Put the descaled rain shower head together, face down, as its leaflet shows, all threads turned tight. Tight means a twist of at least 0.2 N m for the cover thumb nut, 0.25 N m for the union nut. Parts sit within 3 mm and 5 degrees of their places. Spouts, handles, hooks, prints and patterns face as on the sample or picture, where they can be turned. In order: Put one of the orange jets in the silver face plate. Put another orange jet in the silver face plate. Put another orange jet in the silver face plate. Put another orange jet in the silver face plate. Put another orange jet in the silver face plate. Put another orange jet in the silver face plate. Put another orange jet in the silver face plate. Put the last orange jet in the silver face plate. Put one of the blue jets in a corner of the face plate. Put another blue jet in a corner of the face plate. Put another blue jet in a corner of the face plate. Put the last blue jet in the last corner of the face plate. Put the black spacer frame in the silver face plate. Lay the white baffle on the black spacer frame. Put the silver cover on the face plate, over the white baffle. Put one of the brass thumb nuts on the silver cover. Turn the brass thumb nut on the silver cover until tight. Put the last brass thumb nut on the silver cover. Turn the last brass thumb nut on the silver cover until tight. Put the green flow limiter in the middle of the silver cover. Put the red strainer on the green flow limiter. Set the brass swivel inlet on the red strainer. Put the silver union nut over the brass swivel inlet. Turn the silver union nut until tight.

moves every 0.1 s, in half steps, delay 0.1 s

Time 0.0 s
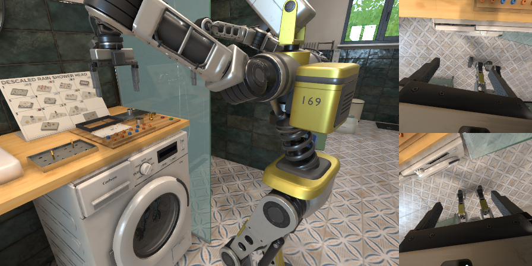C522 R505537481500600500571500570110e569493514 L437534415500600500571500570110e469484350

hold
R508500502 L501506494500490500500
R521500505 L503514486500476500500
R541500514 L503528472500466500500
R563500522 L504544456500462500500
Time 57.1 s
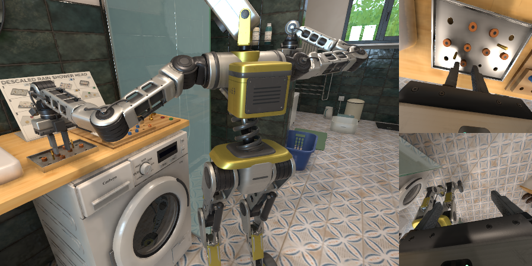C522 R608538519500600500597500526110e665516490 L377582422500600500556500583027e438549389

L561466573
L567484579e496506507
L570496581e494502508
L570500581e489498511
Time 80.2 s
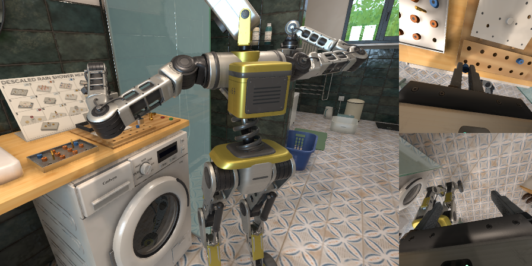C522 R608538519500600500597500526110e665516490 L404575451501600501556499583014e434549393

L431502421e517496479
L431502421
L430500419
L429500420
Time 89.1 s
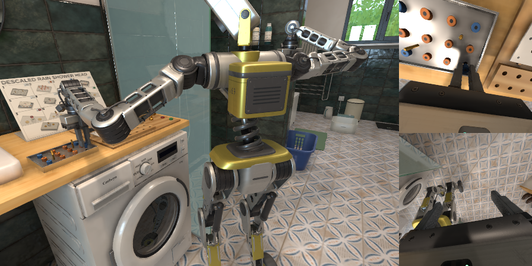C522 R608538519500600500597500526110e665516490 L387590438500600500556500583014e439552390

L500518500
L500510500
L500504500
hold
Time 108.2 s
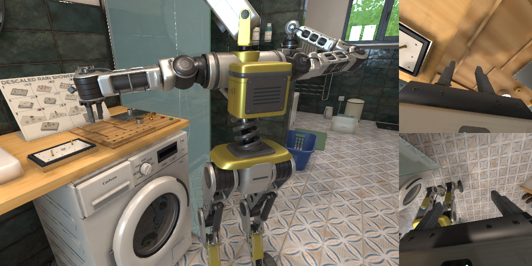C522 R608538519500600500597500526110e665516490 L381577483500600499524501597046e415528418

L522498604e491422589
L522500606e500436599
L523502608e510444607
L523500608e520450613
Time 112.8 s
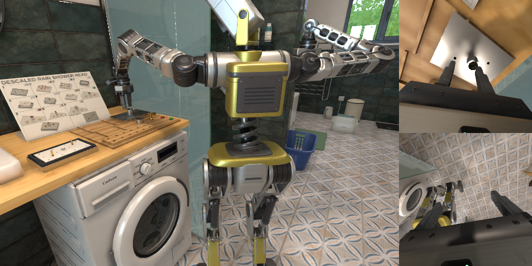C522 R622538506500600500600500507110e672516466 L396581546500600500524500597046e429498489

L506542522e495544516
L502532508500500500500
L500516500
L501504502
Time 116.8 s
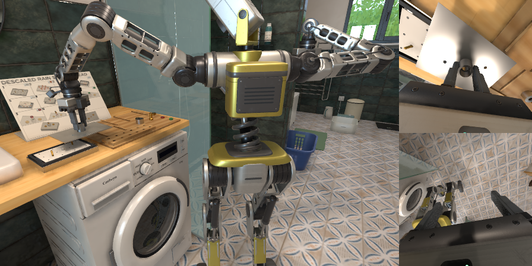C522 R622538506500600500600500507110e672516466 L377576453500600500524500597031e429483422

L485500447e505504484
L480502427e506510475
L476502416e506514471
L478504419e505516473
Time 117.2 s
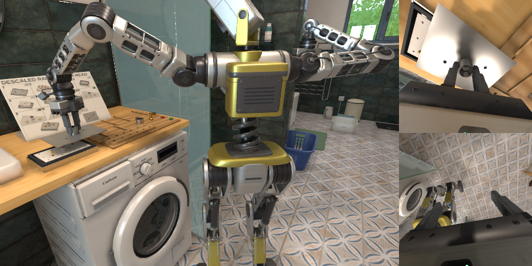C522 R622538506500600500600500507110e672516466 L373577441500600500524500597031e430485417

L483502439e502514481
L490502462e501510488
L496506482e498508496
L499512494500502500500e496508500
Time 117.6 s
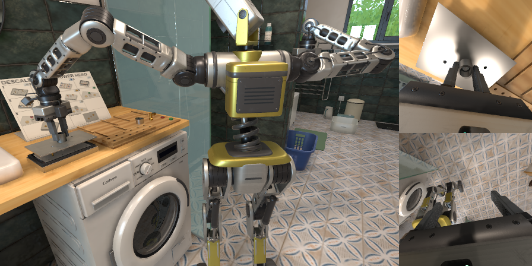C522 R622538505500600500600500507110e672516466 L370578430500600500524500597031e431487414

L500518500e493508504
L501520502
L501522502
L500520500
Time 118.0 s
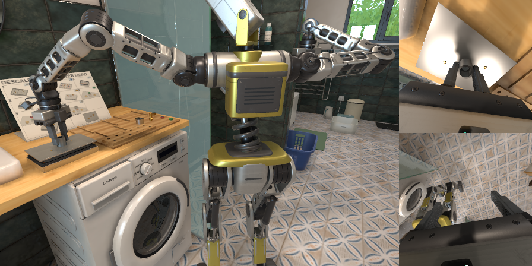C522 R622538506500600500600500507110e672516466 L370582429500600500525500597031e429490414

L500512500
hold
hold
L500502500500500500510
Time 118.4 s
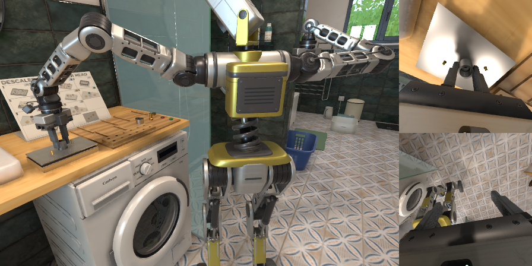C522 R622538506500600500600500507110e672516466 L370585429500600500525500597031e429491414

hold
hold
L500500500
L500492500
L500478500
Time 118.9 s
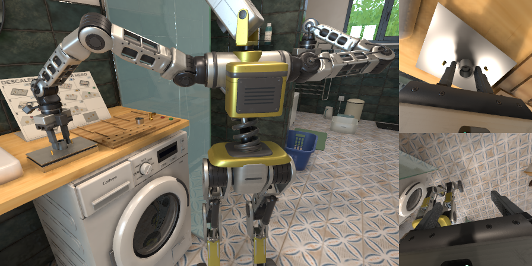C522 R622538506500600500600500507110e672516466 L370585429500600500525500597041e429491414

L505462511
L514452533
L527456560
L537474584
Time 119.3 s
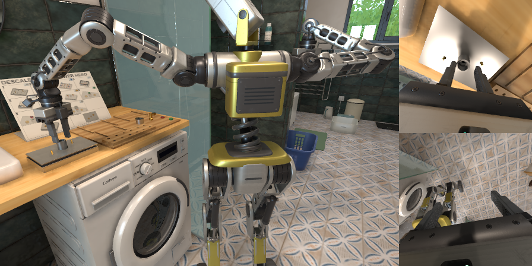C522 R622538505500600500600500507110e672516466 L371578432500600500525500597041e431487414

L541490596
L542500600
L543502601e493480544
L545500600
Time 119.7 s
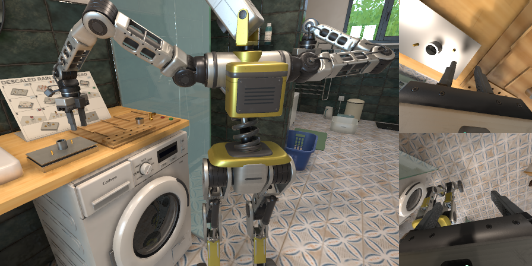C522 R622538506500600500600500507110e672516466 L380574454500600500525500597041e431480423

L542500600
L542500600
L542500600
L544500599
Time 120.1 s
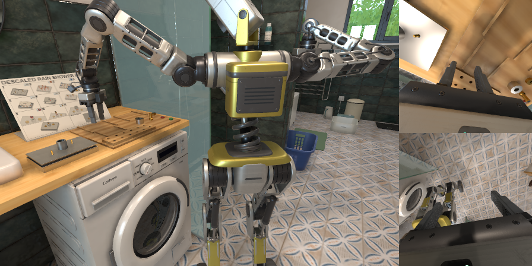C522 R622538505500600500600500507110e672516466 L390574476500600500525500597041e429478433

L542500600e485504556
L542500600
L542500600
L542500600
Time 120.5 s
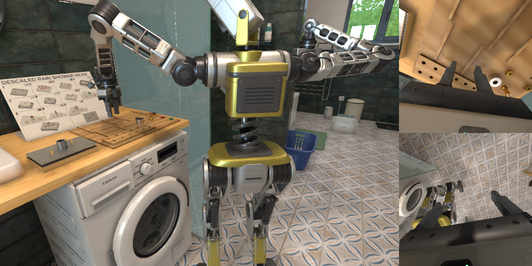C522 R622538506500600500600500507110e672516466 L399574497500600499525501597041e425480445

L542500600e490518565
L543502601e496514573
L542510595e498518577
L538522586e501520575
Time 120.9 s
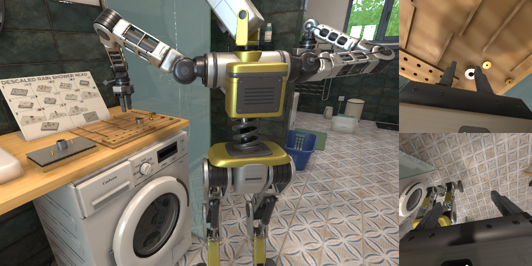C522 R622538506500600500600500507110e672516466 L407575515500600499525501597041e424483456

L528530566
L515532539
L505524515
L500512504
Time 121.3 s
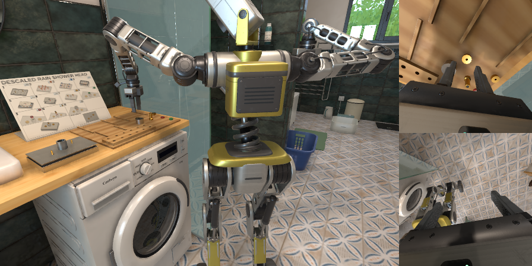C522 R622538506500600500600500507110e672516466 L413581529500600499525501597041e424487469

hold
hold
hold
L499508498500500500494
L497520499
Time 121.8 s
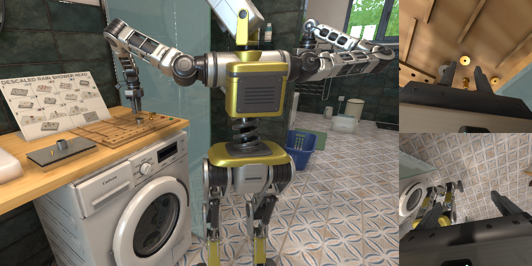C522 R622538506500600500600500507110e672516466 L413582530500600500525500597041e424488470

L497536499
L497544499
L497540499
L498526501
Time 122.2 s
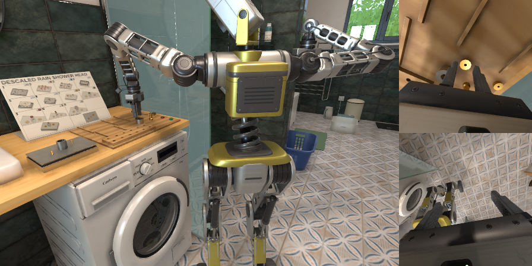C522 R622538506500600500600500507110e672516466 L413590529500600500525500597035e423492473

L500512500
L500504500
hold
hold
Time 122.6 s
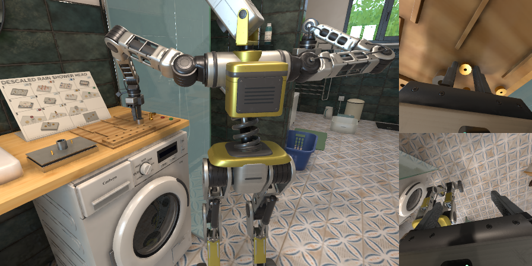C522 R622538506500600500600500507110e672516466 L412592530500600500525500597035e423493473

L500500500500500500465
hold
hold
hold
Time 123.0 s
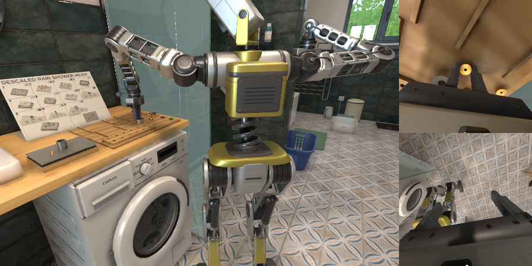C522 R622538506500600500600500507110e672516466 L412592530500600500525500597024e423493473

L500498500
L500484500
L500466500500498500500
L497438495500486500500e510464479
L495420485500472500500
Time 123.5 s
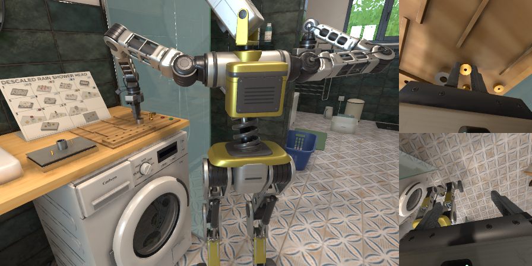C522 R622538506500600500600500507110e672516466 L412585529500600500521500598024e424489471

L481424458500464500500
L466444427500464500500
L457470408499464498500e506470426
L456490401497464499500
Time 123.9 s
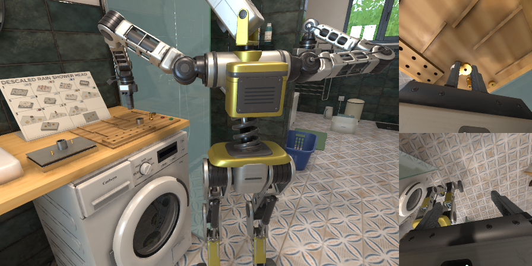C522 R622538506500600500600500507110e672516466 L407573518500600501498499600024e425483460

L453500400498464501500
L452502399498464501500
L451500397498464501500
L452500399498462501500e516482456
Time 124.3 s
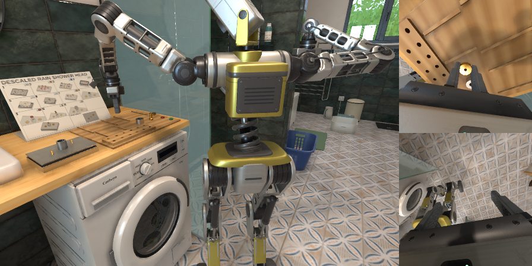C522 R622538505500600500600500507110e672516466 L396573494500600500468500595024e427477443

L454500398500462500500e516484461
L452500399500464500500
L452500399498464501500
L452500399498464501500e507506454
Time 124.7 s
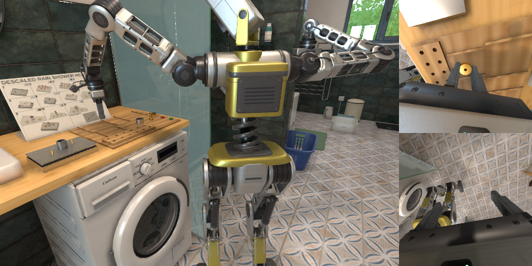C522 R622538506500600500600500507110e672516466 L387573475500600501446500584024e430475437

L452498399498464501500e504514449
L455500400500464500500e504516458
L457500403500464500500
L459500413498464501500e499516471
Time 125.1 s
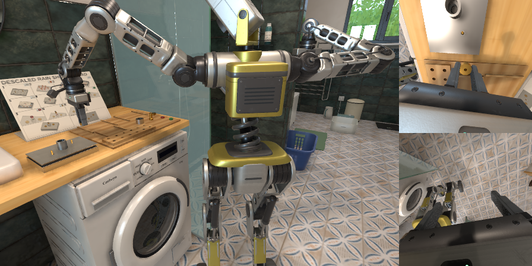C522 R622538505500600500600500507110e672517466 L376573451500600501423500564024e431479425

L470500435498464501500e496518473
L481502458500466500500
L490502480500480500500
hold
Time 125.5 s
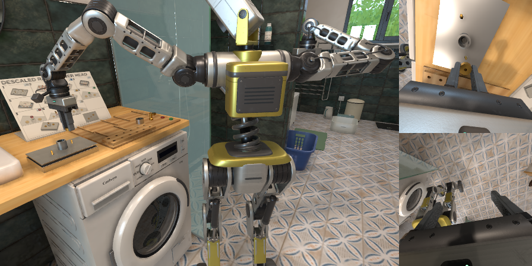C522 R622538505500600500600500507110e672516466 L372573441500600501411500546024e431481421

hold
hold
L500510500500500500500
L501524502
L501538502
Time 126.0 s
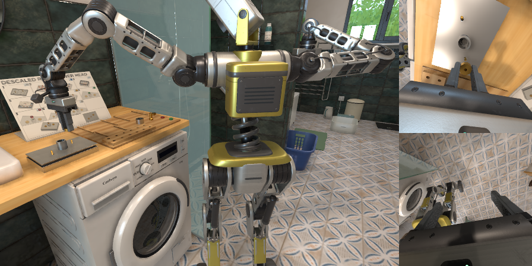C522 R622538506500600500600500507110e672516466 L372575441500600500411500546024e430482422

L501544502
L500536500
L500524500
L500518500
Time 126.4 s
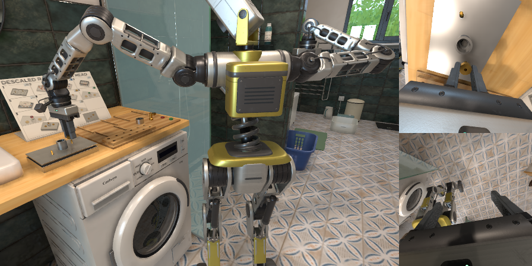C522 R622538506500600500600500507110e672516466 L372583441500600500411500546024e427486423

L500518500
L500512500
hold
hold
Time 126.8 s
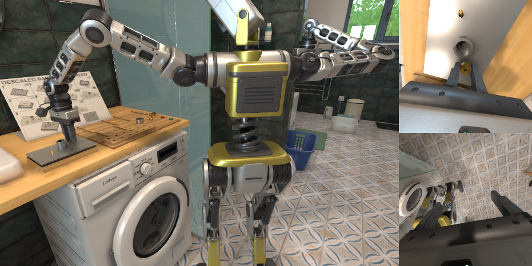C522 R622538506500600500600500507110e672516466 L372586441500600500411500546024e426487423

L501502502500544500500
L501502502500588500500
L501502502500606500500
L500502500500608500500
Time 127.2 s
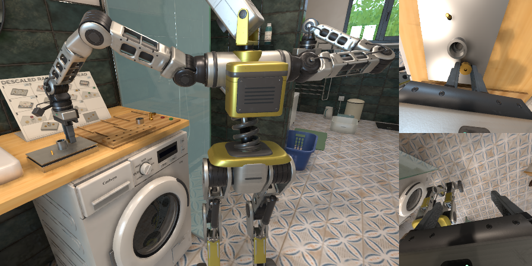C522 R622538505500600500600500507110e672516466 L372586441500600500436500577024e427490419

L500502500500610500500
L500502500500610500500
L501502502500608500500e503516483
L500502500500608500500
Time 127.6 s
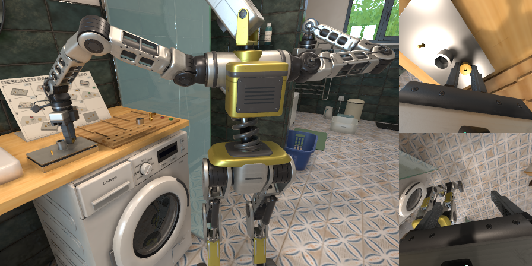C522 R622538505500600500600500507110e672516466 L372586441500600500509500600024e427494414

L500502500500610500500
L500502500500610500500
L500502500500608500500
L500502500500608500500
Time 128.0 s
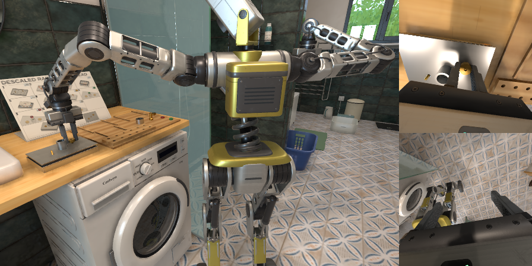C522 R622538505500600500600500507110e672516466 L372586441500600500571500570024e428497411

L500502500500608500500
L500502500500608500500
L500502500500608500500
L500502500500610500500
